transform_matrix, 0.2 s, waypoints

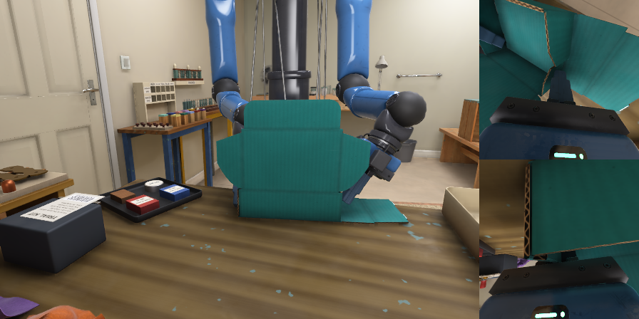R 529 -34 27, 64 8 -76, -12 99 0, 13. L 489 192 41, 30 -49 -82, -9 84 -53, 0. Base. Camera 1119 135 288, -93 -27 -26, -27 96 -2
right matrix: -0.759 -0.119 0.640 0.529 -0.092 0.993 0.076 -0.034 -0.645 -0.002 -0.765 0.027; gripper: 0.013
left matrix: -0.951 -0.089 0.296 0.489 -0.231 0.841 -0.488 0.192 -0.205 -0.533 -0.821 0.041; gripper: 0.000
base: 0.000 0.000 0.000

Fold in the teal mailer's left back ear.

right matrix: -0.750 -0.114 0.651 0.530 -0.088 0.993 0.073 -0.034 -0.655 -0.003 -0.755 0.026; gripper: 0.006
left matrix: -0.938 -0.096 0.333 0.491 -0.219 0.908 -0.356 0.169 -0.268 -0.407 -0.873 0.041
